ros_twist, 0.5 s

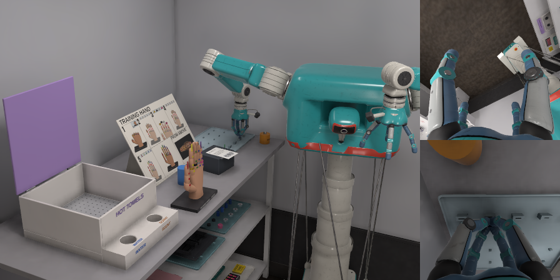R -307 -489 40, 1 -1 -100, 57 -82 2, 2, tips 0 -8 123, 7 0 123, 0 7 123, -7 0 123. L 488 148 349, 0 0 -100, 0 -100 0, 126, tips 0 73 123, 73 0 123, 0 -73 123, -73 0 123. Base. Camera 2011 64 921, -89 -27 -36, -29 96 0

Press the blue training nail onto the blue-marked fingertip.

right_twist: {linear: {x: 0.002, y: -0.001, z: 0.031}, angular: {x: 0.00, y: 0.00, z: 0.02}}
right_gripper: {position: 0.000}
right_thumb: {thumb_x: 0.000, thumb_y: 0.000, thumb_z: 0.000}
right_index: {index_x: 0.000, index_y: 0.000, index_z: 0.000}
right_middle: {middle_x: 0.000, middle_y: 0.000, middle_z: 0.000}
right_ring: {ring_x: 0.000, ring_y: 0.000, ring_z: 0.000}
left_twist: {linear: {x: 0.000, y: 0.000, z: 0.000}, angular: {x: 0.00, y: 0.00, z: 0.00}}
left_gripper: {position: 0.126}
left_thumb: {thumb_x: 0.000, thumb_y: 0.000, thumb_z: 0.000}
left_index: {index_x: 0.000, index_y: 0.000, index_z: 0.000}
left_middle: {middle_x: 0.000, middle_y: 0.000, middle_z: 0.000}
left_ring: {ring_x: 0.000, ring_y: 0.000, ring_z: 0.000}
cmd_vel: {linear: {x: 0.000, y: 0.000}, angular: {z: 0.000}}
